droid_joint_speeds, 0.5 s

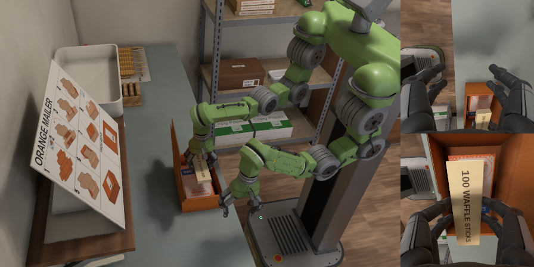R joints -23 10 71 26 52 -137 76, 544 0 890, 0 -1 -100, 100 -2 0, 49, tips 19 -33 146, 18 32 146, -18 33 146, -18 -33 147. L joints 10 -26 89 59 71 -159 -119, 471 261 932, 10 1 -100, 100 1 10, 81, tips 18 48 147, 18 -48 146, -18 -48 146, -18 48 147. Torso joints 658. Base. Camera 779 931 1889, -18 -73 -66, -98 21 3

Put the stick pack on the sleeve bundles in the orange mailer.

[-0.02, 0.11, -0.15, 0.01, -0.04, 0.06, -0.02, 0.73, 0.000, 0.000, 0.000, 0.000, 0.000, 0.000, 0.000, 0.000, 0.000, 0.000, 0.000, 0.000, 0.00, 0.00, 0.00, 0.00, 0.00, 0.00, 0.00, 0.36, 0.000, 0.000, 0.000, 0.000, 0.000, 0.000, 0.000, 0.000, 0.000, 0.000, 0.000, 0.000, 0.000, 0.000, 0.000, 0.000]
